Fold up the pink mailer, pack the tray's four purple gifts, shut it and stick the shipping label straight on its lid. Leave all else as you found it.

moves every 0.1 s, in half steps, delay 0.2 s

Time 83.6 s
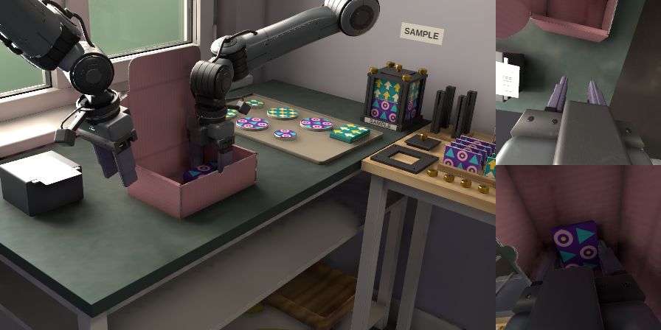C524 R486646552500600500424500564069e558556585 L448621497516597520577500436040e416516419

hold
hold
R500500500500500500512
hold
hold
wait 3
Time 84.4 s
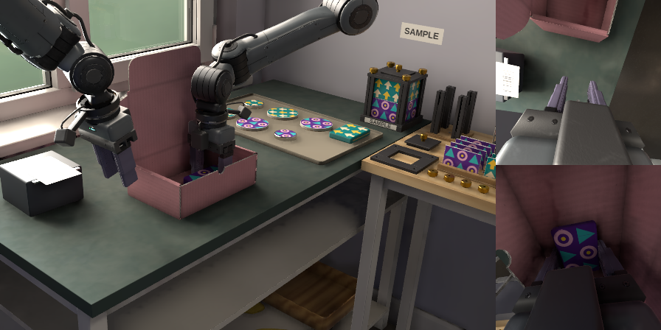C524 R486647552500600500424500564081e558556585 L448621497516597520577500436040e416516419

R500498500
R500488500
R500472500
R500450500
R500428500500500500513
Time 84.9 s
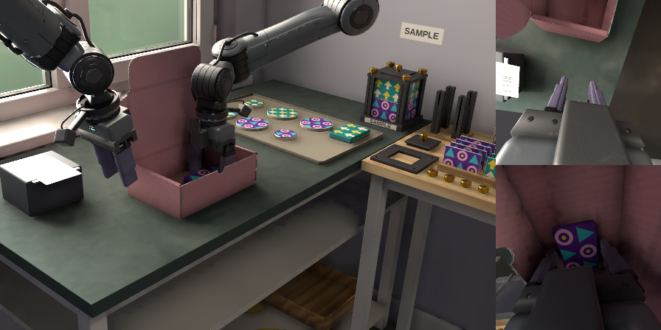C524 R486644552500600500424500564081e559556584 L448621497516597520577500436040e416516419

R508416510
R525420527500500500500
R554450556
R579480582
R587496597e575480482
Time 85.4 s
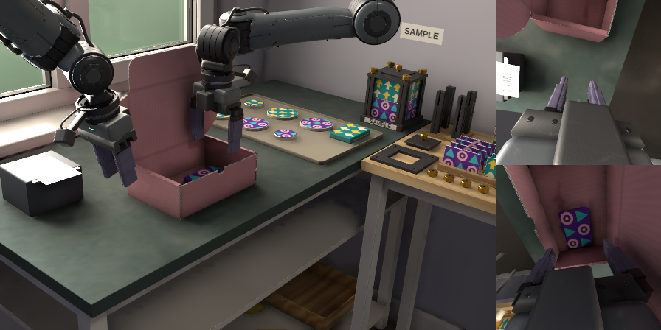C524 R492625558499600499424500564094e572557567 L448621497516597520577500436040e416516419

R583502597e569478480
R569504602e541486471
R552506612e503498460
R530510621e461512459
R510514624e431522478
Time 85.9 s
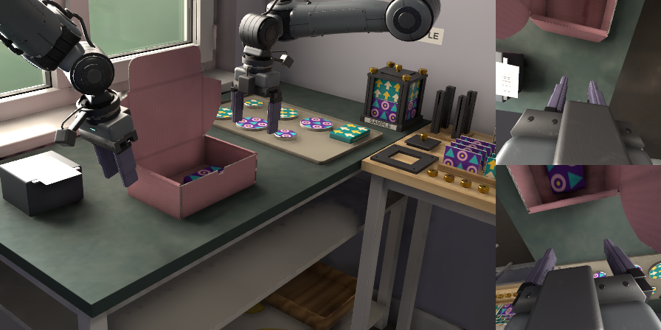C524 R512625587499600499423500564094e585553559 L448621497516597520577500436040e416516419

R494516626e425522518
R486516627e438516564
R484514629e455506593
R484514625e467496601
R487512606
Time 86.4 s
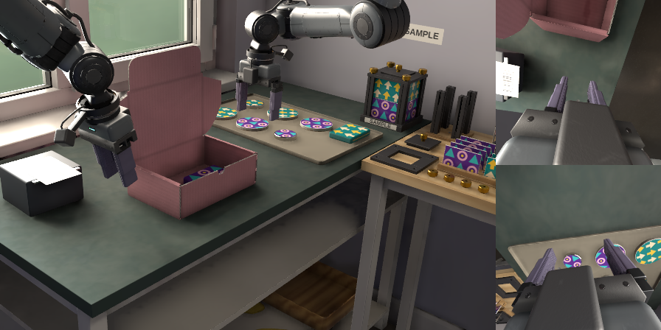C524 R511630622500600499423500564094e567558568 L448621497516597520577500436040e416516419

R489510586
R492508560
R495504534
R498502514
hold
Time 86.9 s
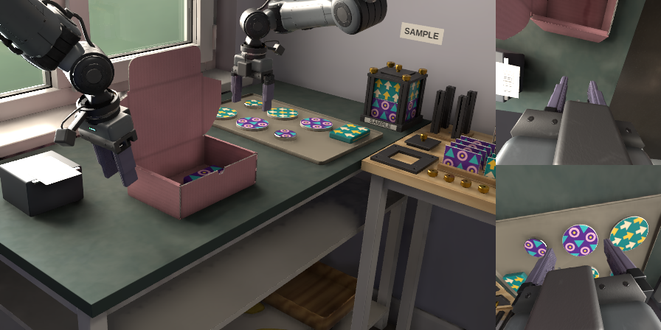C524 R508632643500600500424500564094e562555586 L448621497516597520577500436040e416516419

hold
hold
R502510500504500504500
R506522502506500508500
R512536504510500512500
R510546504515500516500
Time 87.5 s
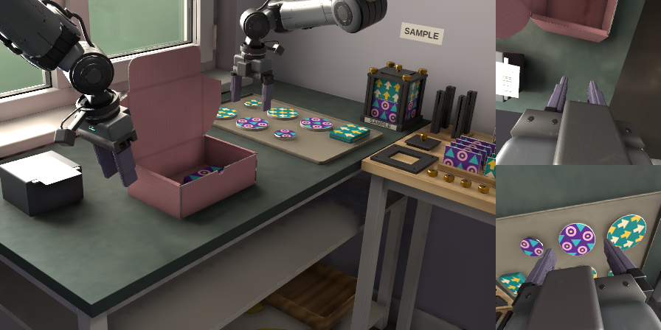C524 R508634643498600502424497564094e566554587 L448621497516597520577500436040e416516419

R508546502510500512500
R502536500
R492518506
R490506508
R492506508496500494500
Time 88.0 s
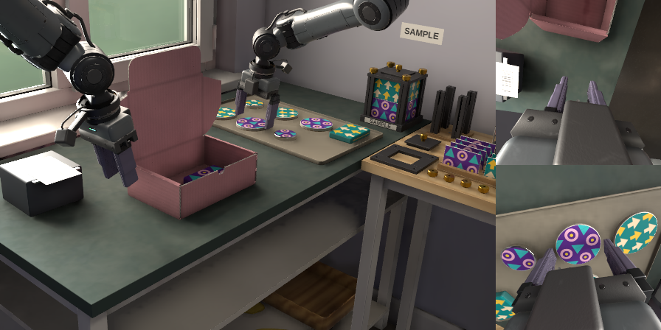C524 R510645644489599509424486564094e574553587 L448621497516597520577500436040e416516419

R494508504490500488500
R496508502488500486500
R500508500490500486500
R500504500494500492500
hold
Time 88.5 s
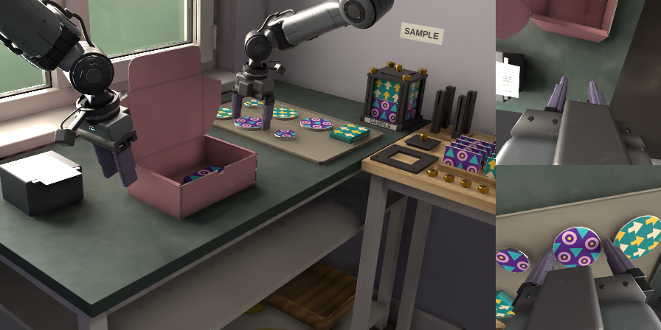C524 R509646646498600502424497564094e564553592 L448621497516597520577500436040e416516419

hold
R502500500500500500494
hold
R500500500
hold
R500500500500500500494
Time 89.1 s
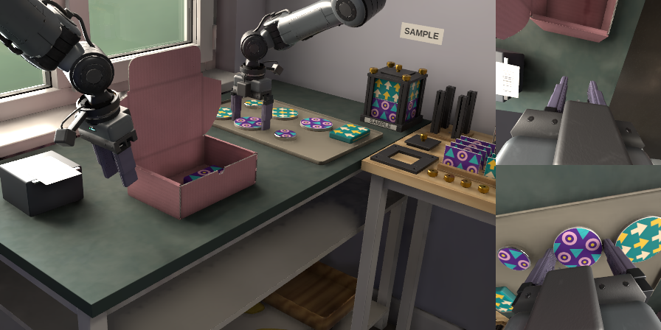C524 R509647646500600500423500564094e563553593 L448621497516597520577500436040e416516419

hold
hold
hold
R500488500
R500470498
R500446490
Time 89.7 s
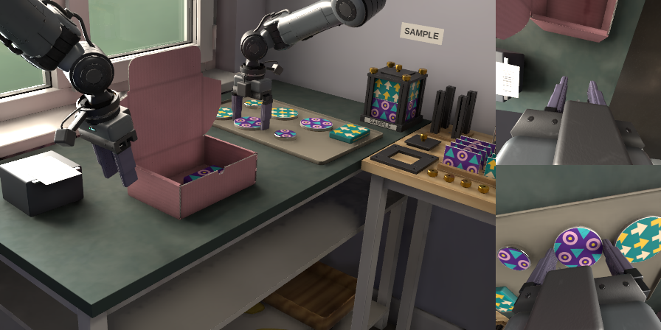C524 R509645646500600500423500564089e564553593 L448621497516597520577500436040e416516419

R501428476e499516456
R508438438e500522426
R511458400e507522402
R514474375e517516391
R514480371e529508393
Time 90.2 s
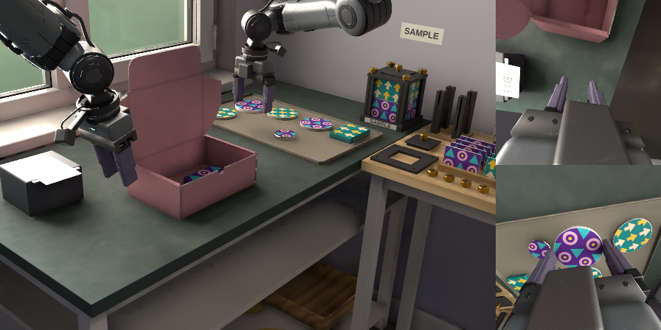C524 R510631632500600500423499564089e566557577 L448621497516597520577500436040e416516419

R514484369e541496401
R512486368e557484416
R504488370e570476444
R492488374
R470490381
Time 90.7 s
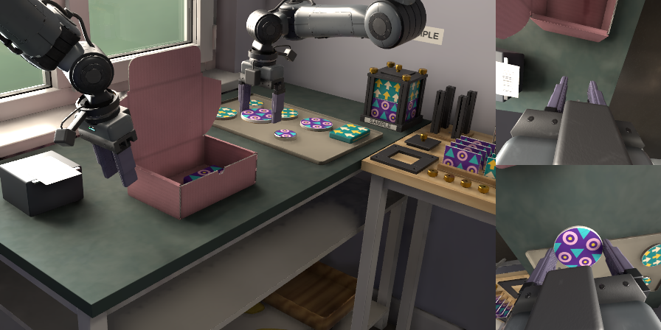C524 R513626596500600500424500564089e580555553 L448621497516597520577500436040e416516419

R450494386
R435496394
R423498404
R417500409
R415500409
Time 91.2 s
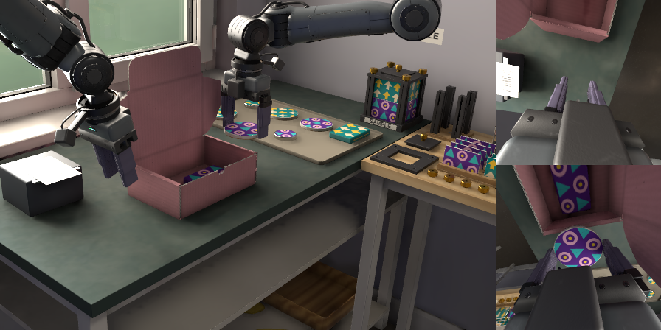C524 R499624566500600500424500564089e583554561 L448621497516597520577500436040e416516419

R415500409
R417500411
R421508414
R429522422
R452550448
